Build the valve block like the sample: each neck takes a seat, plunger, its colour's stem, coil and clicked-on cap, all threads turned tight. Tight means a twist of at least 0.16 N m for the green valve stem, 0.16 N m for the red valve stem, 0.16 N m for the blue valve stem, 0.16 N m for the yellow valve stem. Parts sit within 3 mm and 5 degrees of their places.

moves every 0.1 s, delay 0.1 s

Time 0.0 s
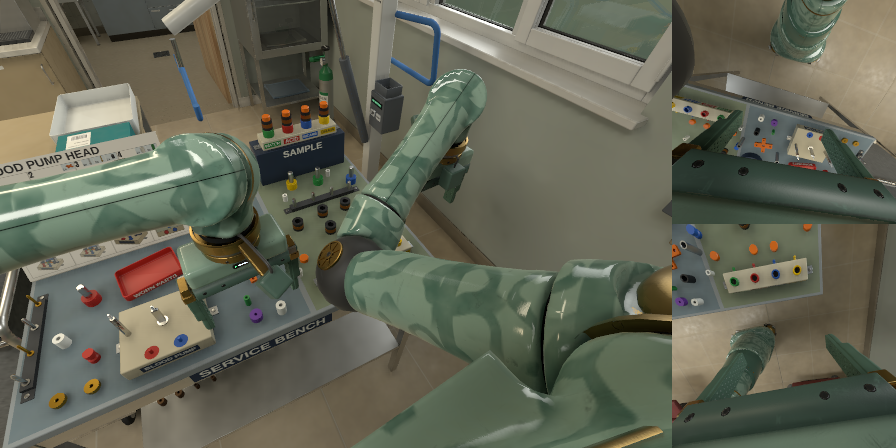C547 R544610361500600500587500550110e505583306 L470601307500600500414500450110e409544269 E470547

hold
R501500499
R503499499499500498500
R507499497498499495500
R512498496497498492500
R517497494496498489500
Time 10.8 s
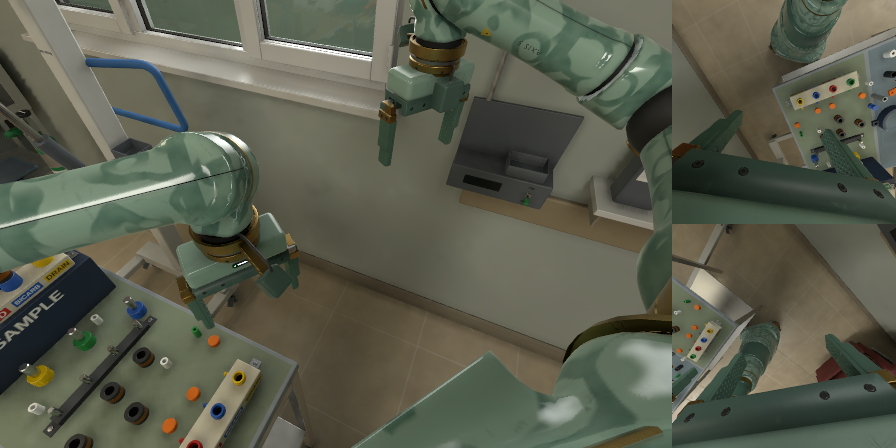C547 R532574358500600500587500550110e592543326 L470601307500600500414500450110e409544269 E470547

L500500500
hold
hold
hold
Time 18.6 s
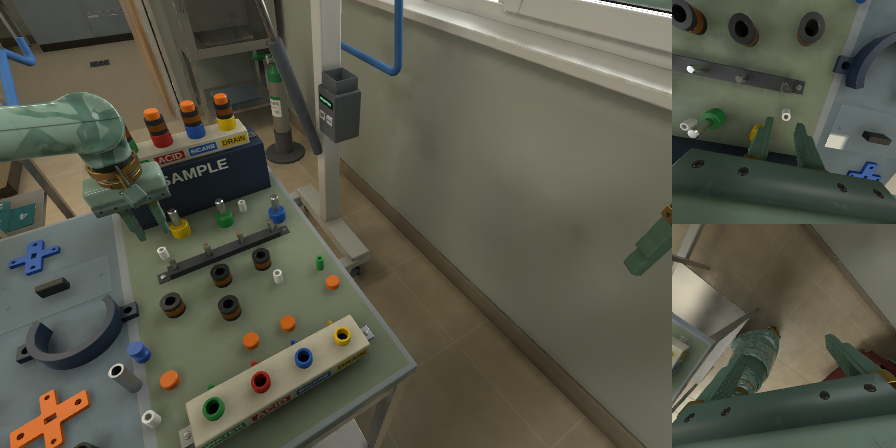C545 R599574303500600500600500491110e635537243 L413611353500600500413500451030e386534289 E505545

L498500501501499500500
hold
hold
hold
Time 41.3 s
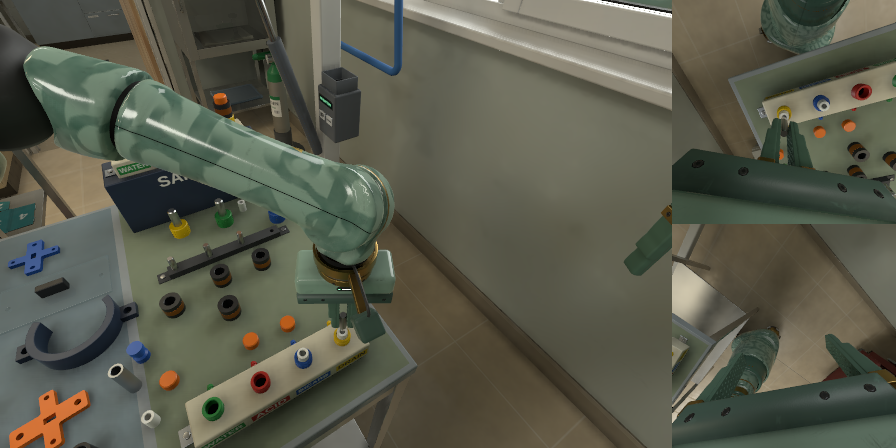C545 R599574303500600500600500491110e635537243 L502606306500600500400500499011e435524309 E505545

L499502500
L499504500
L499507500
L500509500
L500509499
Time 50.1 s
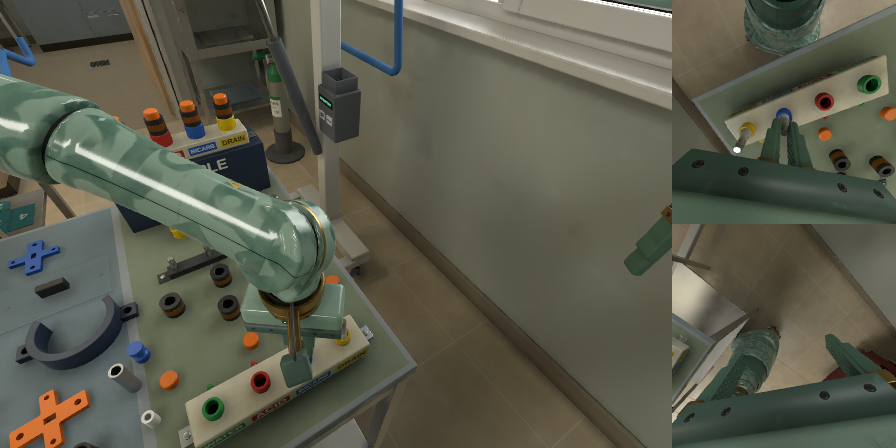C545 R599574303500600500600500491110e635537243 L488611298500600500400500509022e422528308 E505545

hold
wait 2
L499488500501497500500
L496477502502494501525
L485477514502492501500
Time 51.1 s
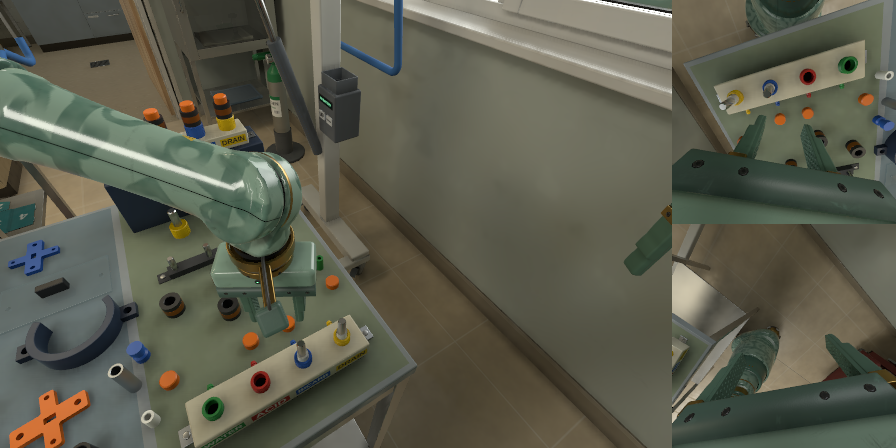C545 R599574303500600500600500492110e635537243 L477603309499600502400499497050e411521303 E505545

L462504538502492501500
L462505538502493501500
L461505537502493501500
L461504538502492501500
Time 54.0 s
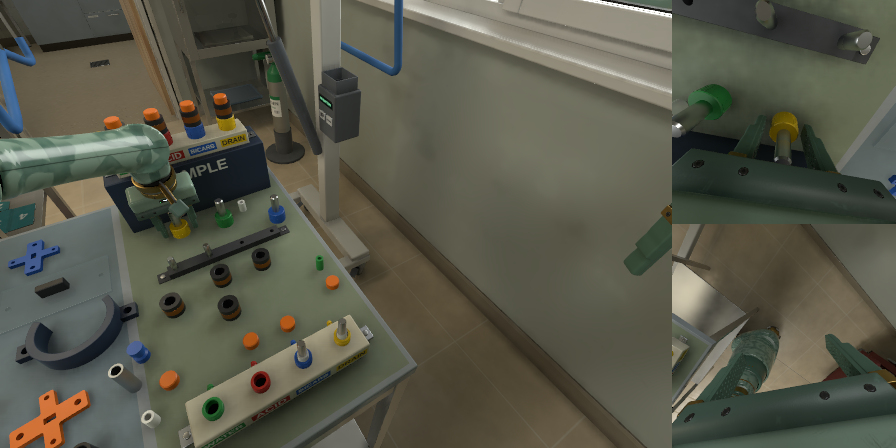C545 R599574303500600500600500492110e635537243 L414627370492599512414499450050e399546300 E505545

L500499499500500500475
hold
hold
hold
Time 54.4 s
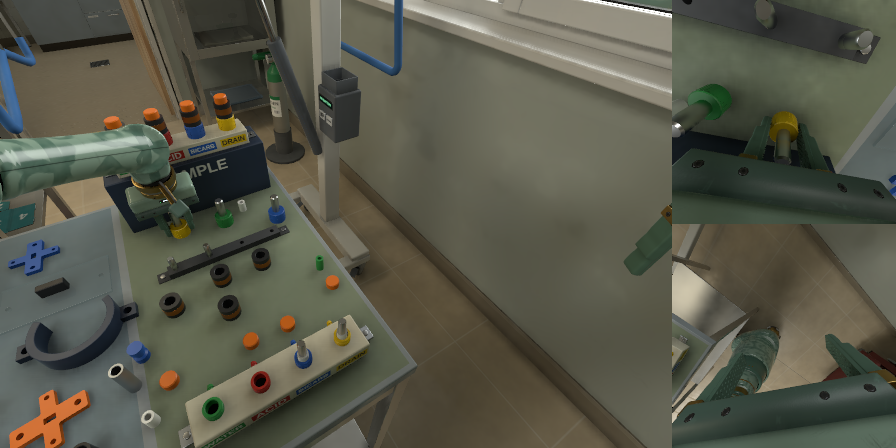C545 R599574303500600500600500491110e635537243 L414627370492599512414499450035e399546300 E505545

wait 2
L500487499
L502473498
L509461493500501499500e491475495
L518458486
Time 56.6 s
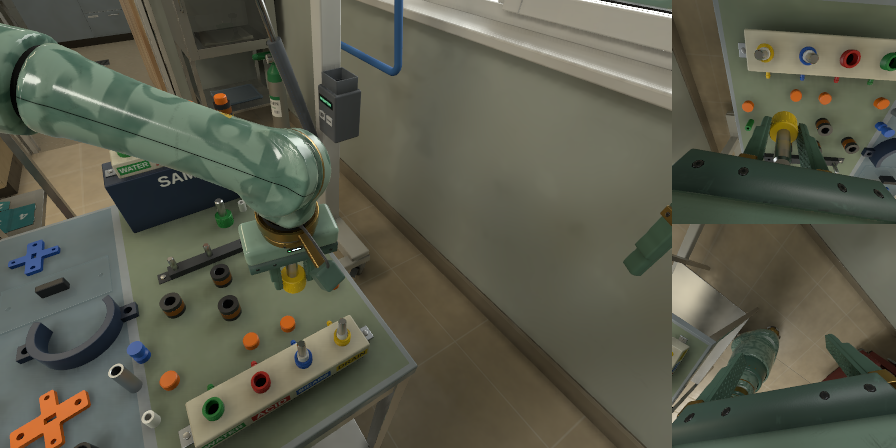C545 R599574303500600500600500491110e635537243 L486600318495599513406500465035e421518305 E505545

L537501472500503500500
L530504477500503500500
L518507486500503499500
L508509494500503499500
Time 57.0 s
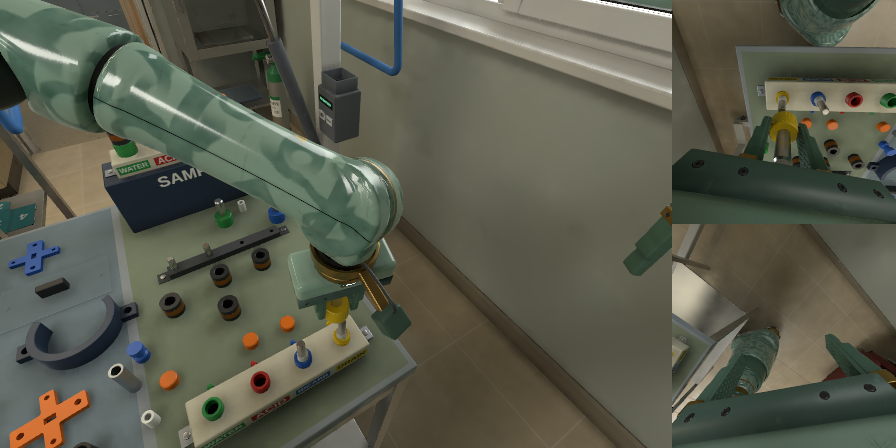C545 R599574303500600500600500491110e634537243 L501601307496599513405500470035e437516307 E505545

hold
L500501500
hold
hold
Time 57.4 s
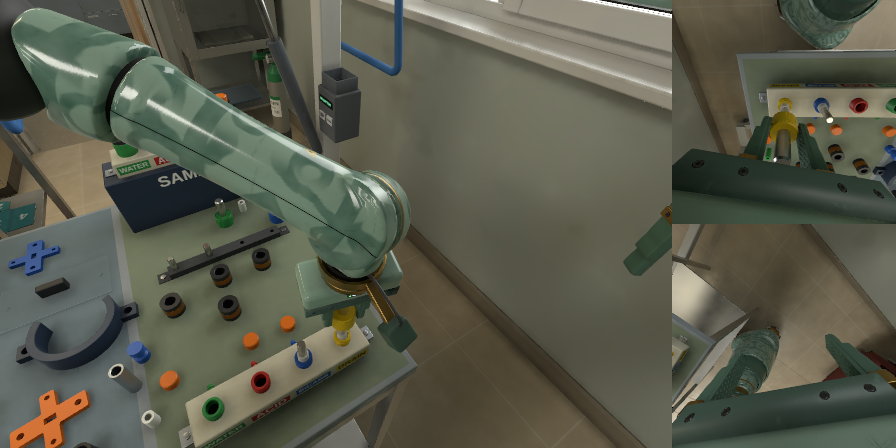C545 R599574303500600500600500492110e635537243 L502603307497599513404500472035e439517308 E505545

hold
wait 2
L500501499
L500504500
L500509500
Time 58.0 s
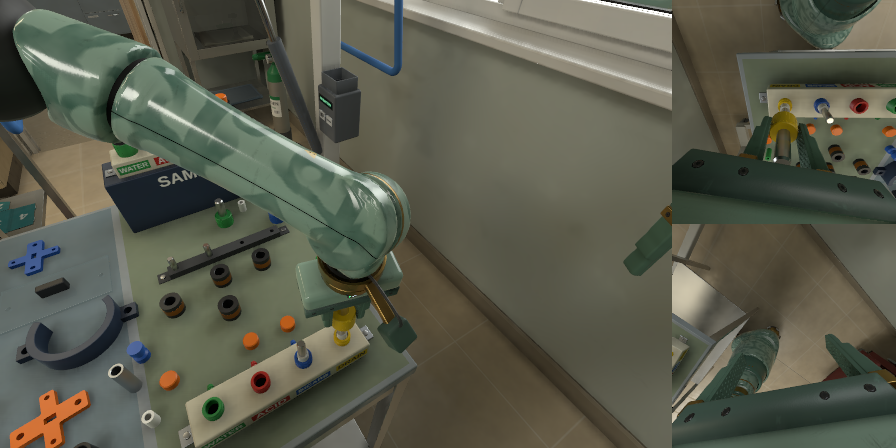C545 R599574303500600500600500491110e635537243 L502604307496599513404500472035e439518308 E505545

L500514500
L500519499
L500521499
L499519499
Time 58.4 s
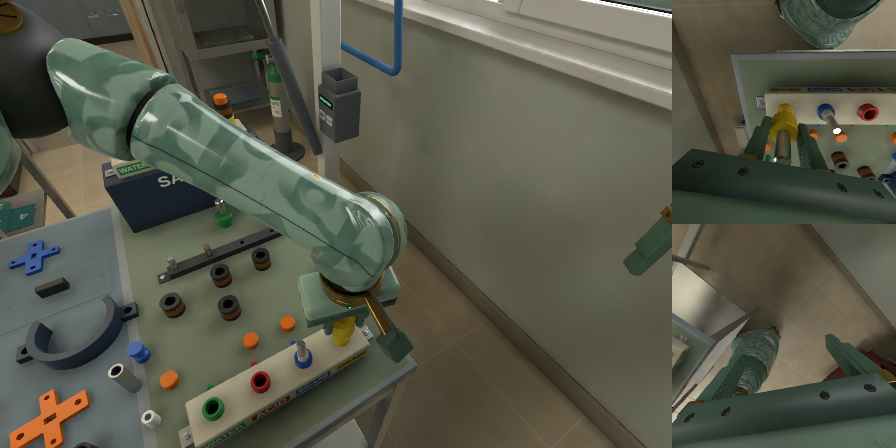C545 R599574303500600500600500491110e635537243 L502611307496599513404500472035e441522309 E505545

L499515500
L500510500
L500506499
hold
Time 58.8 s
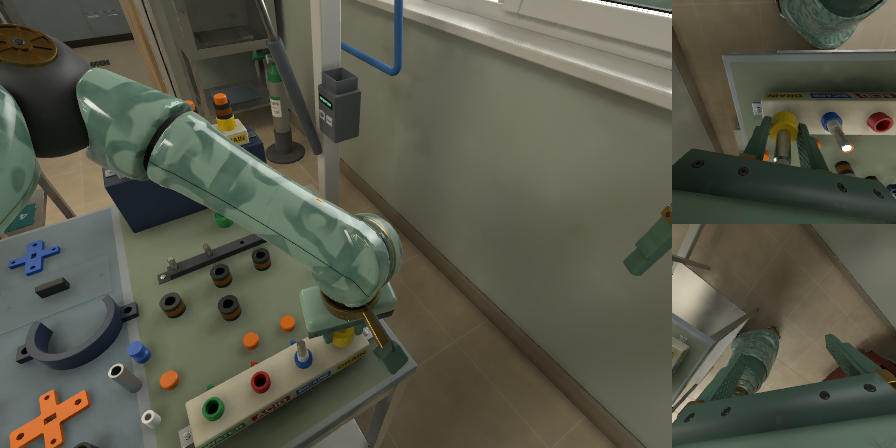C545 R599574303500600500600500491110e635537243 L502616307496599513404500471035e442526310 E505545

R500500500 L500502500
hold
hold
L500500500
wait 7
L500500500500500500510
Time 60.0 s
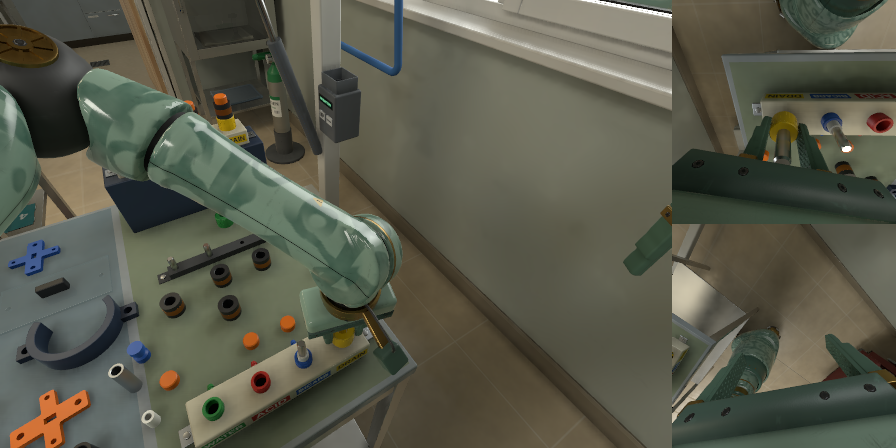C545 R599574303500600500600500491110e635537243 L502616307496599513404500471035e442526310 E505545

hold
hold
hold
L500499499498500499500
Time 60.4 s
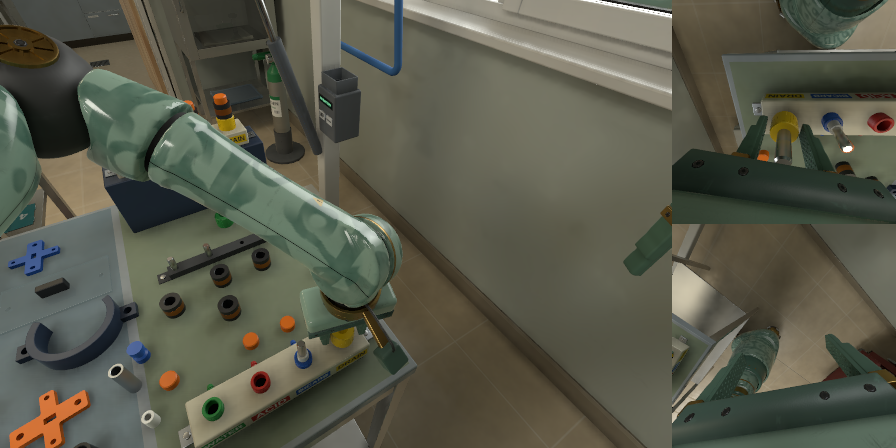C545 R599574303500600500600500491110e635537243 L502617307496599513404500471045e442527310 E505545

L500500499492501497500
L500501499487500496500
L500501500491500497500
hold
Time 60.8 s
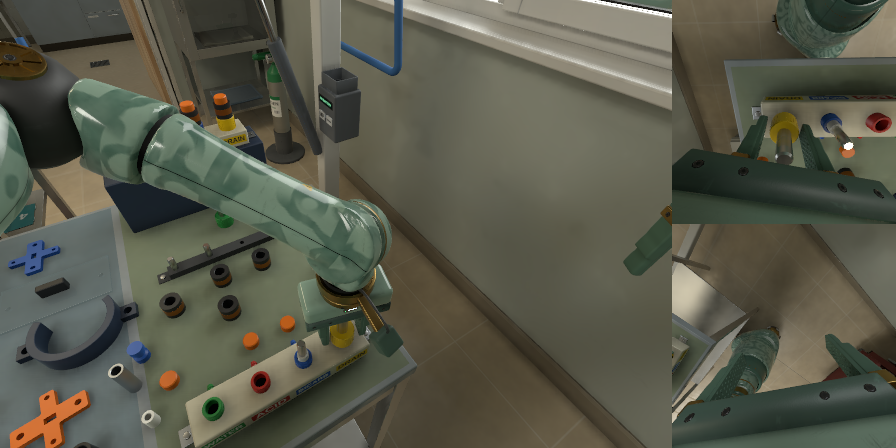C545 R599574303500600500600500492110e635537243 L502617307500600501404500472045e438529310 E505545

hold
L501500499500500500479
L500500499
hold
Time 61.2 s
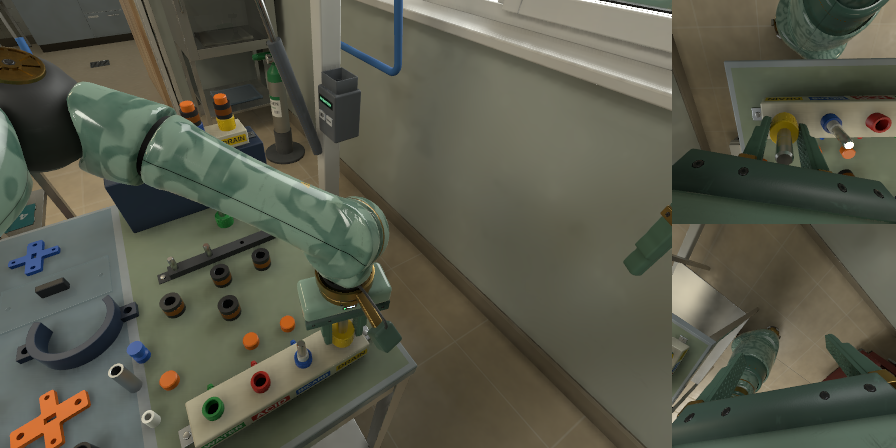C545 R599574303500600500600500491110e635537243 L502617307500600500404500472035e437530310 E505545

hold
hold
L501500500
L501501500
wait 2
L501501500500522500500
L501501500500543499500
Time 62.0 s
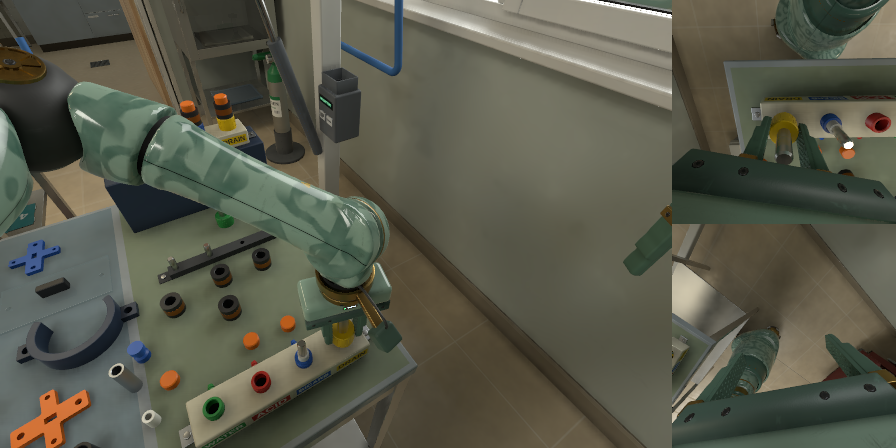C545 R599574303500600500600500491110e635537243 L502617307500600500404500472035e437530310 E505545

L501501500500552499500
L501501499500553500500
L501501499500553500500
L502501499499553499500
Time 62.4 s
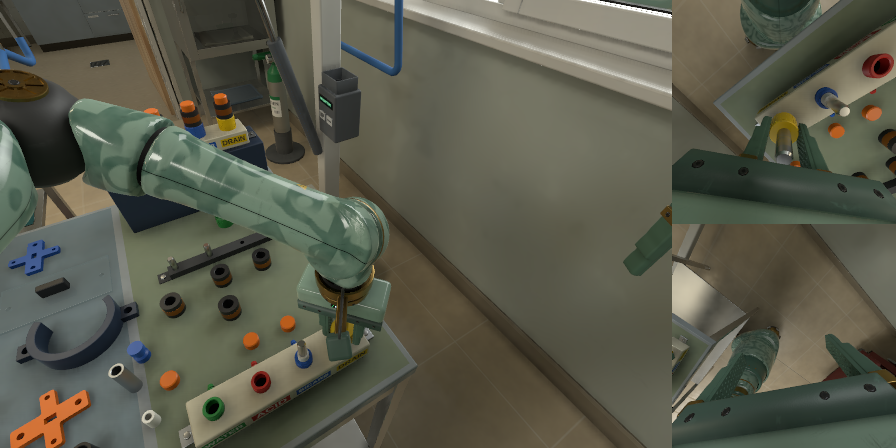C545 R599574303500600500600500492110e635537243 L502617307500600500408500539035e435535311 E505545

L502501499499553499500
L502501499500553499500
L502500499500553499500
L502500499499554500500
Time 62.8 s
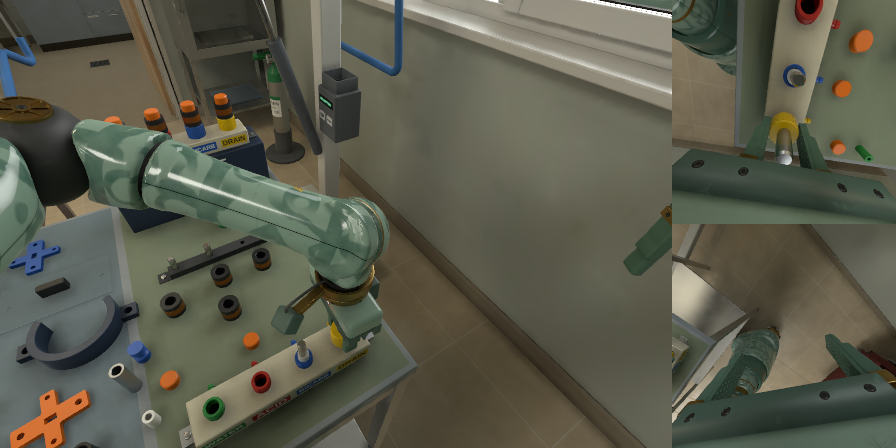C545 R599574303500600500600500491110e635537243 L502617307500600500462500592035e433541311 E505545

L502500499499553500500
L503500499499553499500
L503500498499553499500
L503500498499554499500
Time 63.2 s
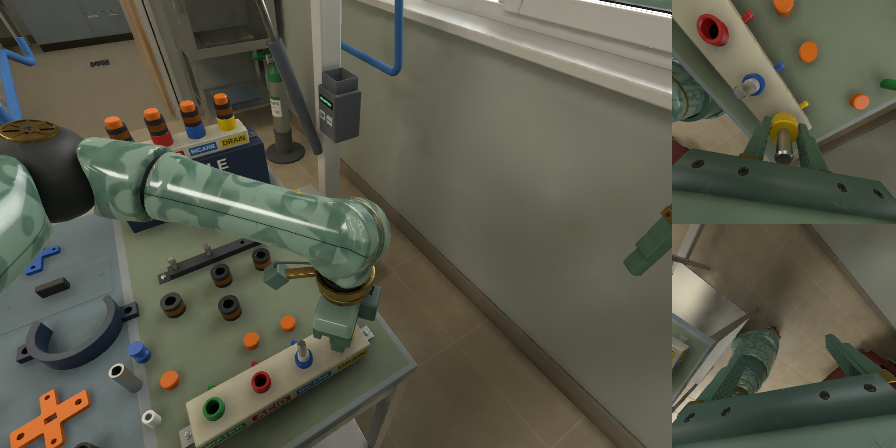C545 R599574303500600500600500491110e635537243 L502617307500600500538500593035e432546310 E505545

L503500498499553499500
L503500498499553499500
L503500498499553500500
L503500498499553500500
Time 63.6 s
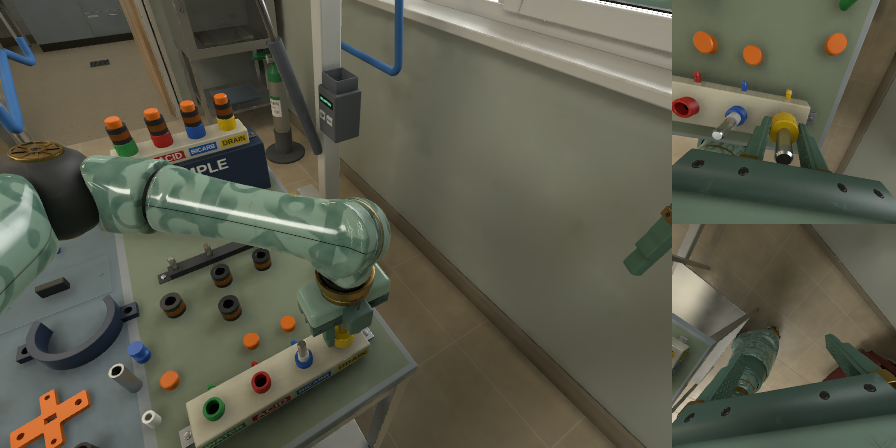C545 R599574303500600500600500491110e635537243 L502617307500600500592500539035e431551310 E505545

L503500498499553499500e499516497
L503500498500553499500
L503500498500553499500
L503500498500553499500
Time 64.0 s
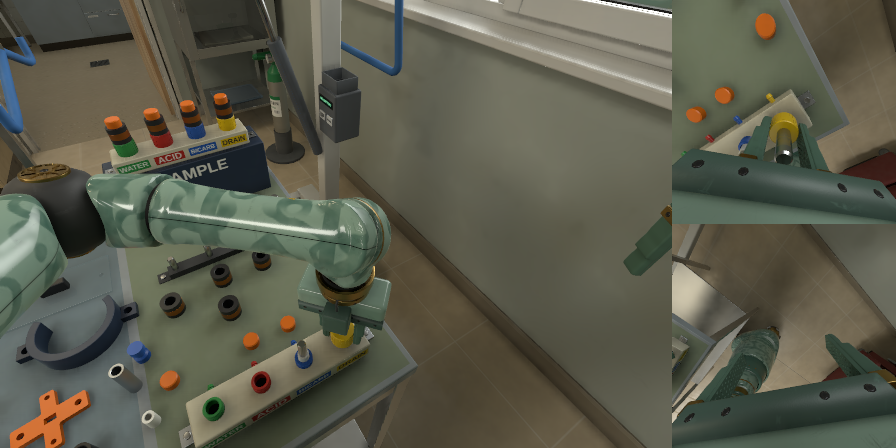C545 R599574303500600500600500491110e635537243 L502617307500600500593500463035e430556308 E505545

L503500498500553499500
L503499498500554499500
L503499498500553499500e501516495
L503499498500550499510
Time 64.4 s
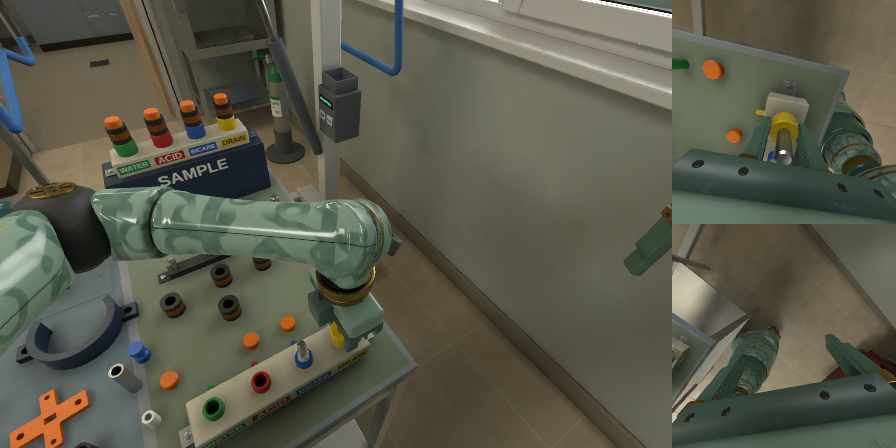C545 R599574303500600500600500491110e635537243 L502617307500600500540501409035e430561307 E505545

L503499498500534499500
L503499498500512499500
L500500500500482500500
L499500500499458500500
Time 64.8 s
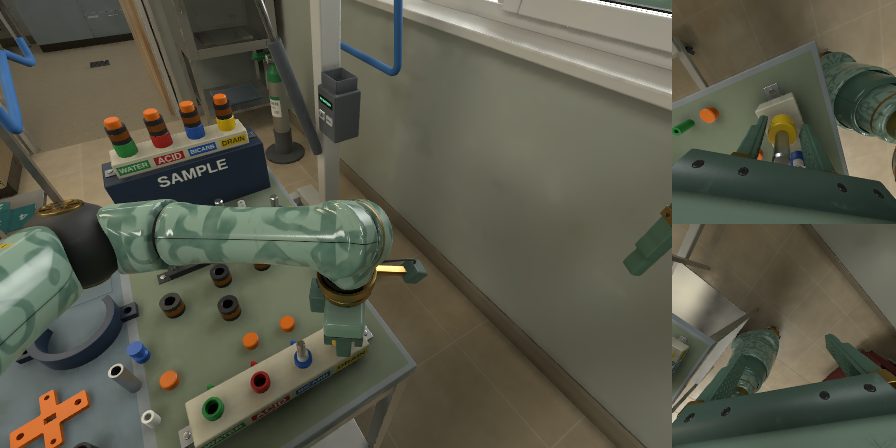C545 R599574303500600500600500491110e635537243 L502618306500600501494501400045e430565306 E505545

L499500500499447500500
L500499499500446500500
L499499500500445500500e500489503
L499500500500445500500
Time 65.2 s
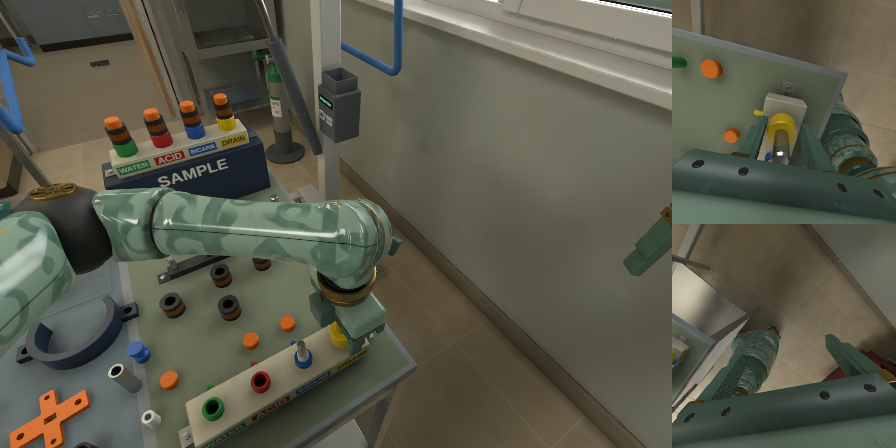C545 R599574303500600500600500491110e635537243 L502618306500600500560500420045e430560308 E505545

L499500500500445501500
L500500499500445501500
L500499499500445500500
L500499499500446500500
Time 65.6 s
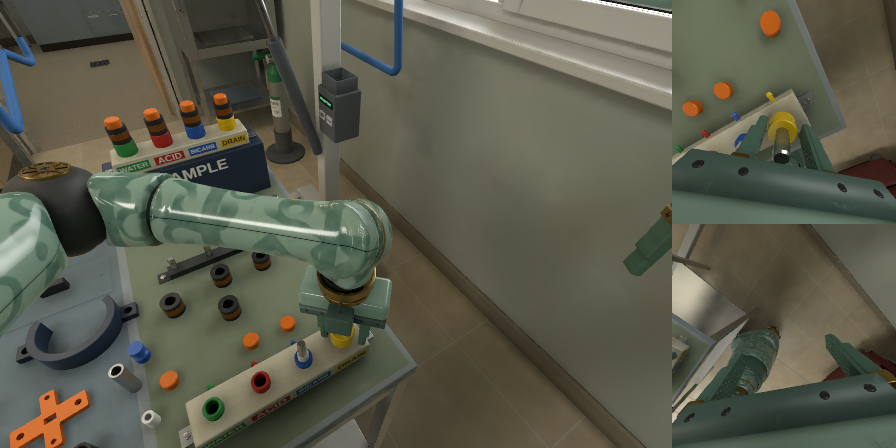C545 R599574303500600500600500491110e635537243 L502618306500600500599500489045e431554309 E505545

L499499500500446500500e501490502
L499500500499445500500
L500500500499445500500
L500500500500445500500
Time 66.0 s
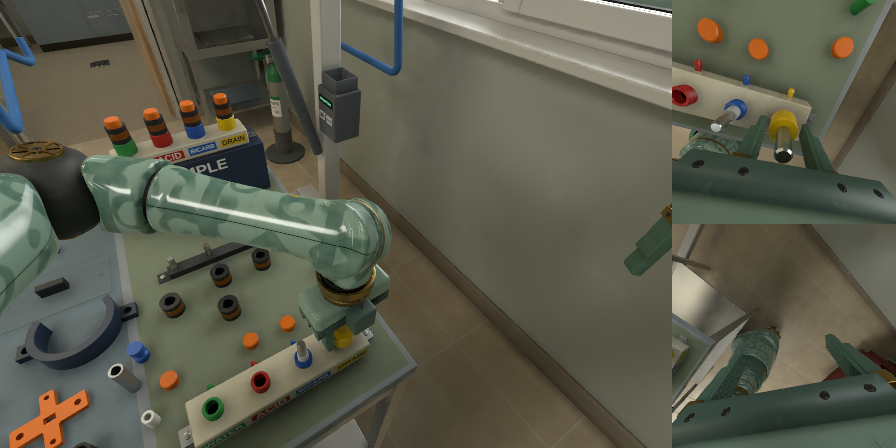C545 R599574303500600500600500491110e635537243 L502617306500600500577500564045e431549310 E505545

L500499499500445501500
L500499499500445500500
L499500500500445500500e502491500
L499500500500445500500
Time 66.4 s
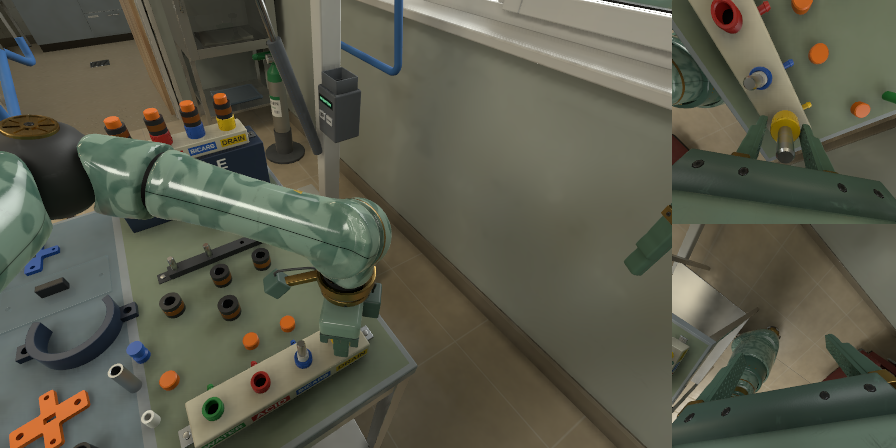C545 R599574303500600500600500491110e635537243 L502617306501600500505500600045e433543310 E505545

L500499500500445500500
L500499499500446500500
L500500500500445500500
L499500500500445500500
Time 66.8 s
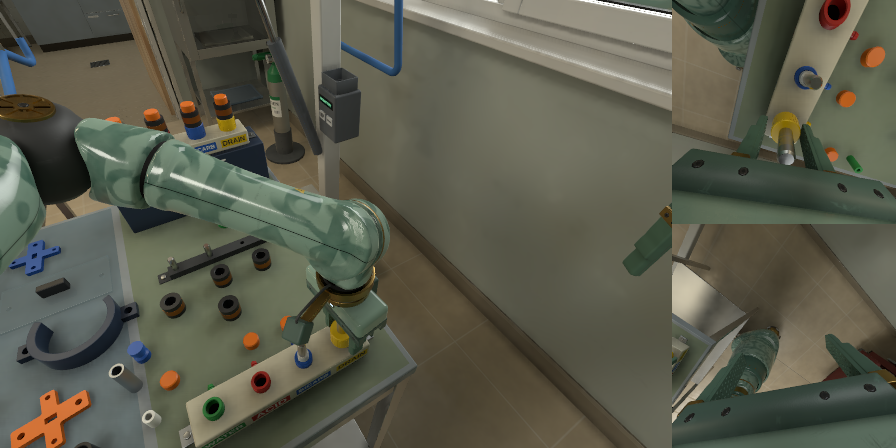C545 R599575303500600500600500491110e635537243 L502618307501600500431500572045e434539311 E505545

L499499500500446500500
L500499499500446500500
L500500499500445500500
L500500500500449500500
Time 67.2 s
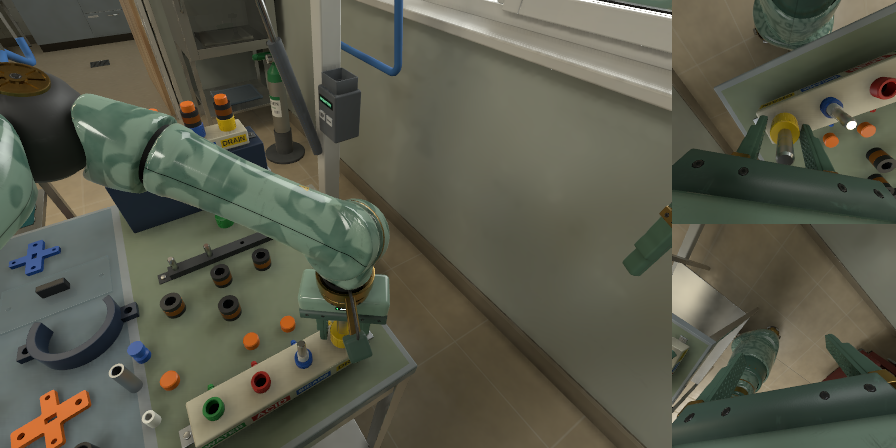C545 R599574303500600500600500491110e635537243 L502618307500600501400500499045e437532310 E505545

L500499500500468500500e500496500
hold
hold
L500499500500500500479
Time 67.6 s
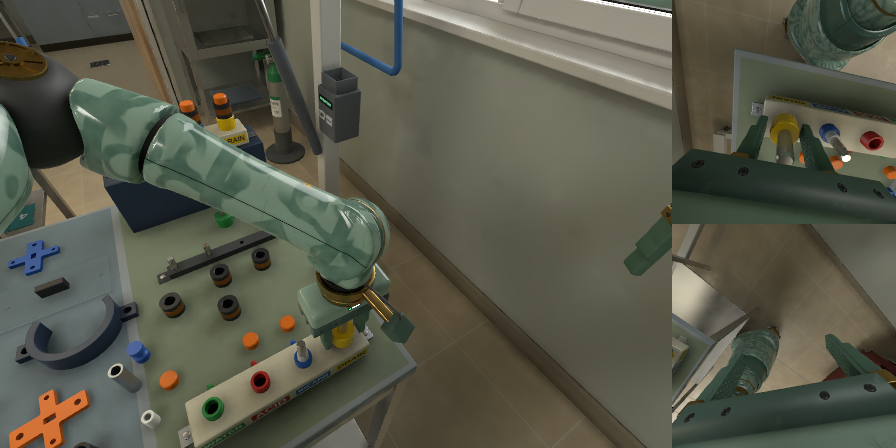C545 R599574303500600500600500491110e635537243 L502617306500600500412500452045e438529310 E505545

hold
hold
hold
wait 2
L500500500500523499500
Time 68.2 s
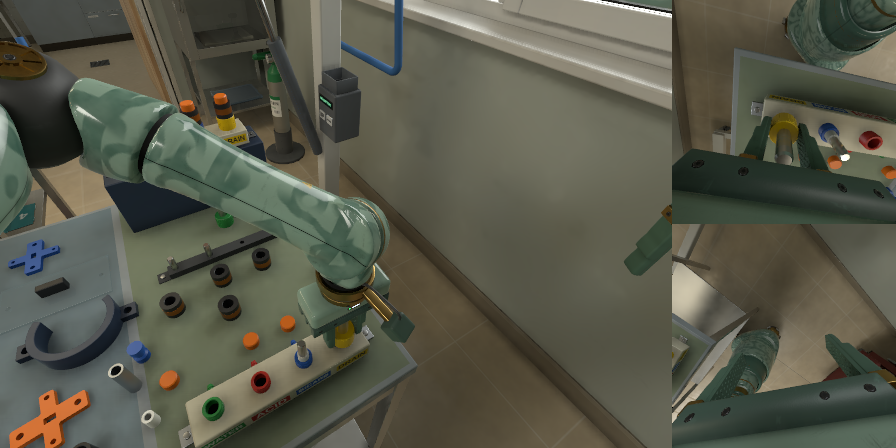C545 R599574303500600500600500491110e635537243 L502617306500600500412500452035e438529310 E505545

L501500500500546499500
L501500500500554499500
L501500500500555499500
L501500500500555499500
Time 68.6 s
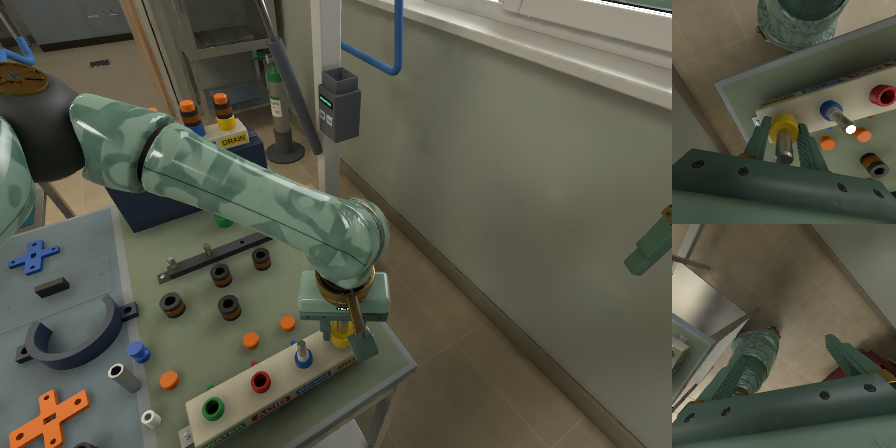C545 R599574303500600500600500491110e635537243 L502617306500600500401500512035e436533310 E505545

L502500499500555499500
L502500499500555499500
L502500499499555499500
L502500499499555499500
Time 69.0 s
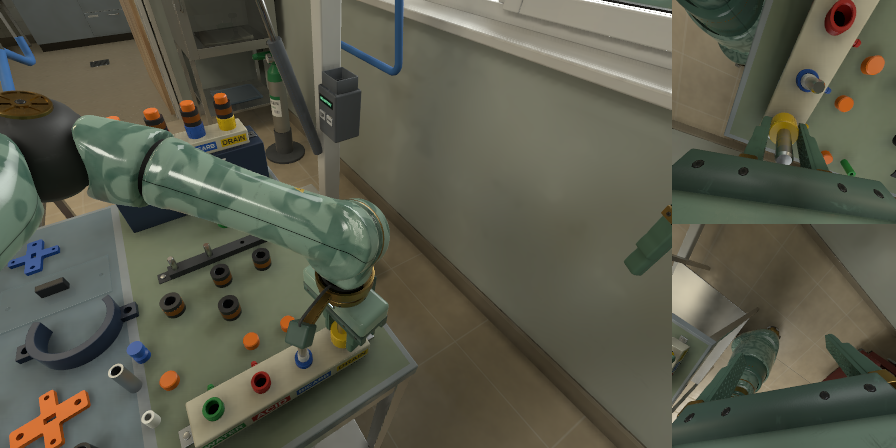C545 R599574303500600500600500491110e635537243 L502617306500600500441500581035e434539311 E505545

L502500499499555499500
L502499499499555499500
L503499499499555499500
L503499498499555499500
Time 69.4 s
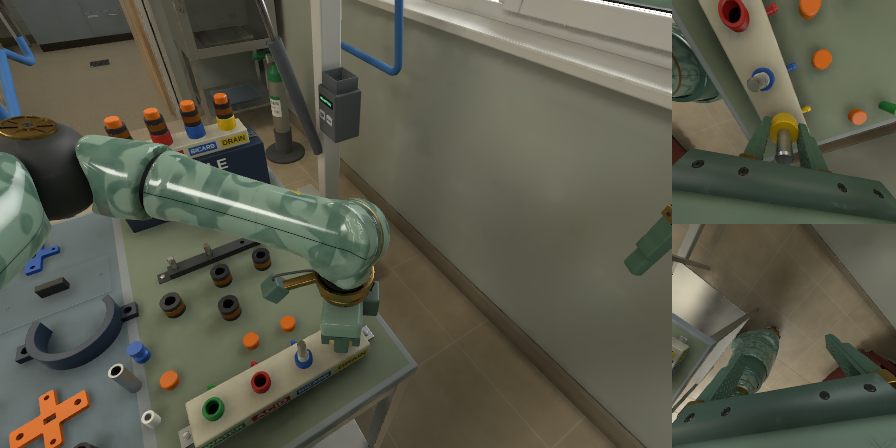C545 R599574303500600500600500491110e635537243 L502617307500600501517499599035e432544310 E505545

L503499498499555499500
L503499498499555500500
L503499498499555500500
L503499498499555499500
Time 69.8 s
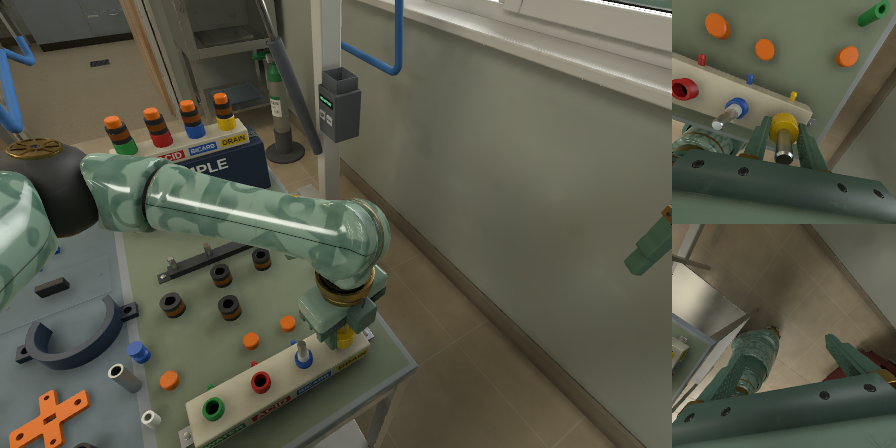C545 R599574303500600500600500491110e635537243 L502618307500600501583500556035e431549310 E505545

L503499498499556500500
L503499498499555500500
L503499498499555500500
L503499498500555499500
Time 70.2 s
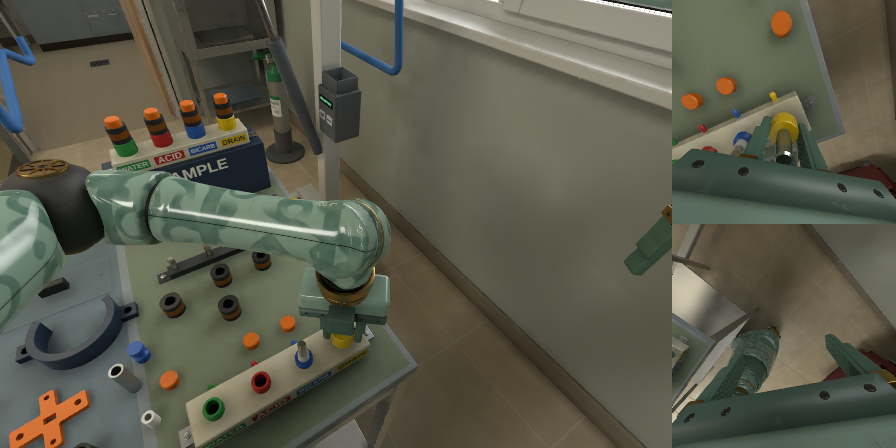C545 R599574303500600500600500491110e635537243 L502618307500600500598500478035e431555309 E505545

L503499498500555499500
L503499498500555499500
L503499498500555499500e500516495
L503499498500555499500
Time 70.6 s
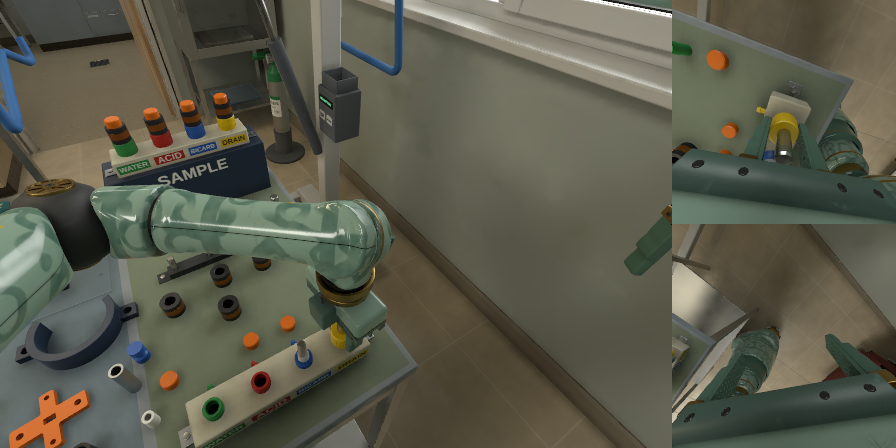C545 R599574303500600500600500491110e635537243 L502618307500600500552501414035e430560308 E505545

L503499498500552499510
L503499498500535499500
L502499499500513500500
L500500499500482500500
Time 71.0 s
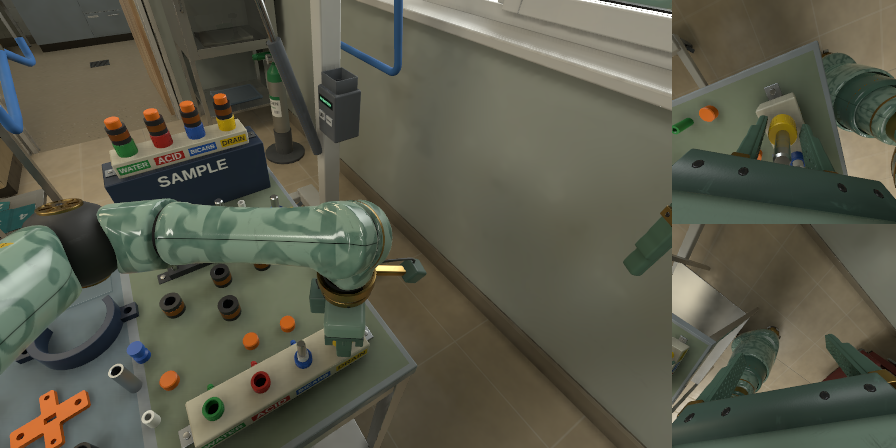C545 R599574303500600500600500491110e635537243 L502618307500600500494501400045e430565306 E505545

L499500499500458500500
L499499500500447500500
L500499500499445500500e499490503
L500499500500445500500
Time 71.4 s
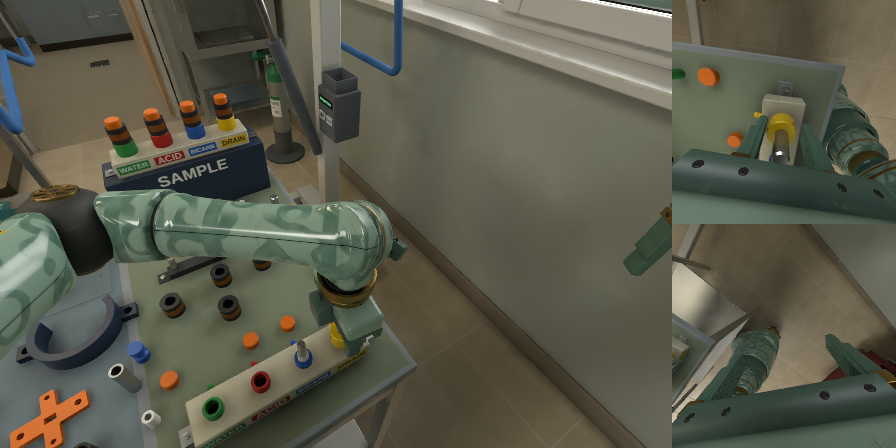C545 R599574303500600500600500491110e635537243 L502618307500600500551500414045e430561307 E505545

L499500499500445500500
L500499499500445500500
L500500500500445500500
L500500500500445500500
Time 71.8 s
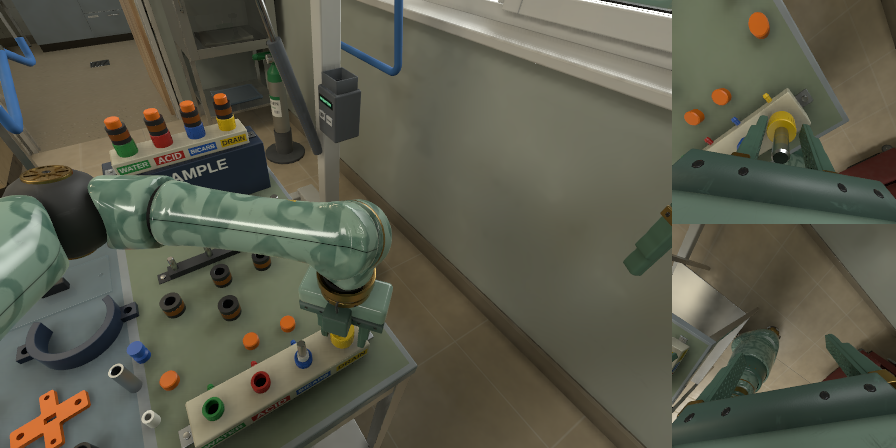C545 R599574303500600500600500491110e635537243 L502618306500600500598500478045e431556309 E505545

L499499500500445500500e501490502
L499499499499445500500
L499500499499445500500
L500499500500445500500
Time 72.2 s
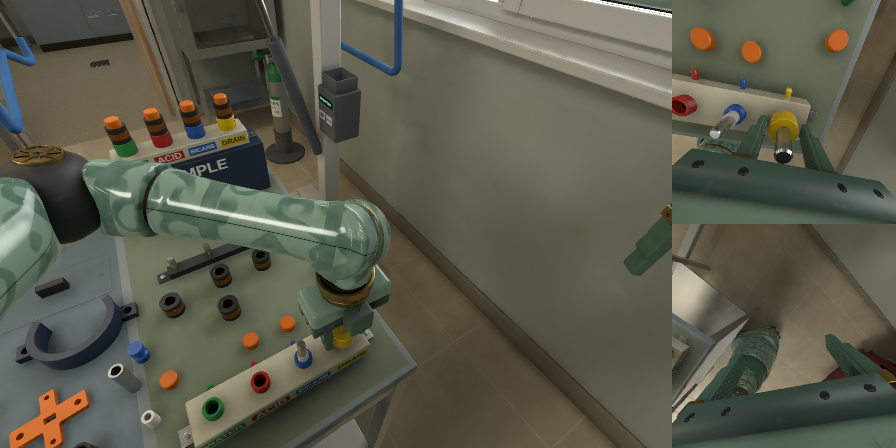C545 R599574303500600500600500491110e635537243 L502618306501600500582500557045e431551310 E505545

L500500500500445501500
L500500500500445501500
L500499500500445500500e502490501
L499499499500445500500
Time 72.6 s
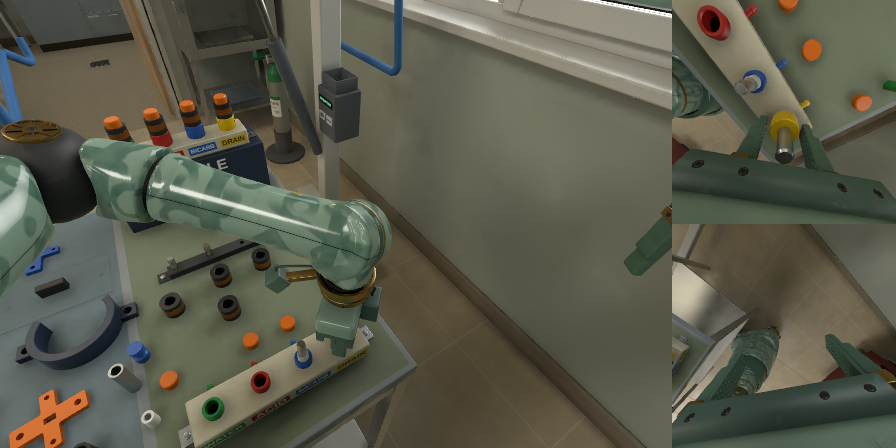C545 R599574303500600500600500491110e635537243 L502618307500600500515500599045e432545310 E505545

L499500499500446500500
L500500500500445500500
L500499500500444500500
L500499500500446500500
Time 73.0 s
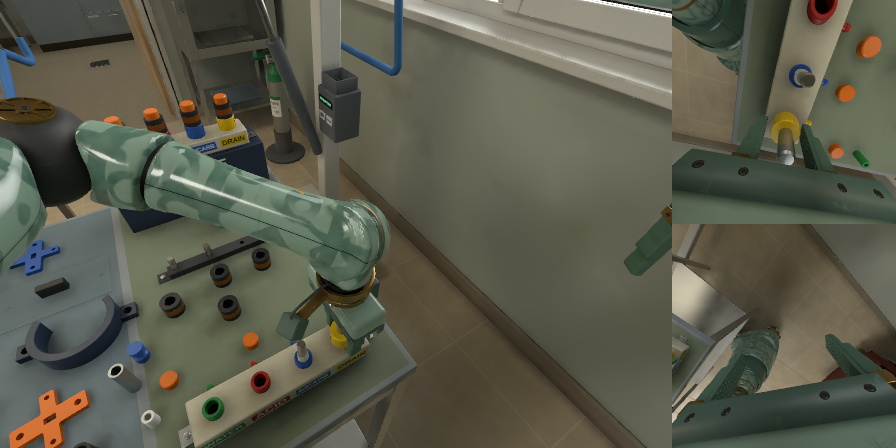C545 R599574303500600500600500491110e635537243 L502618306500600500438500579045e434540311 E505545

L499500499500446500500
L499500500500445500500
L500499500500445500500e504488499
L500499500500445500500
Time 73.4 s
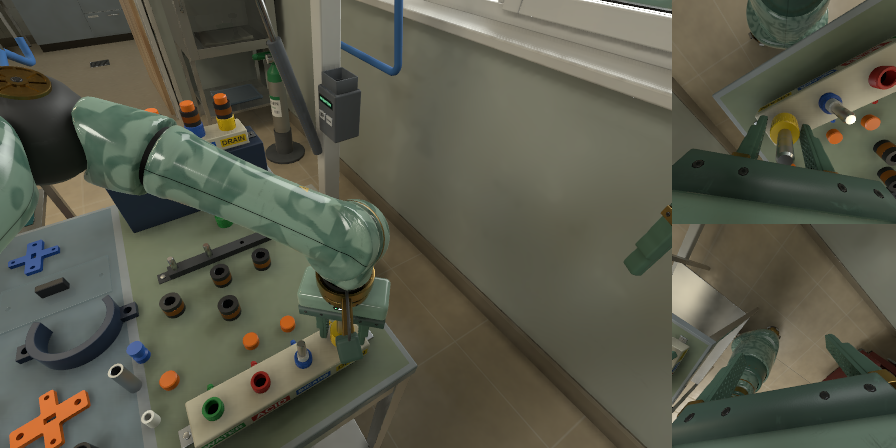C545 R599574303500600500600500491110e635537243 L502618306500600500400500509045e436534311 E505545

L500499499500449500500
L499500499500468500500
hold
hold
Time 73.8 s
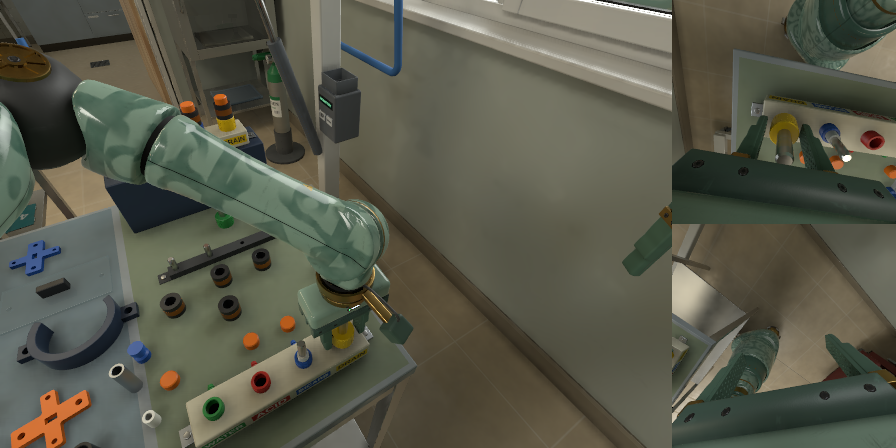C545 R599575303500600500600500492110e635538243 L502618306500600500412500452045e438530310 E505545

L500499500500500499479
hold
hold
hold
hold
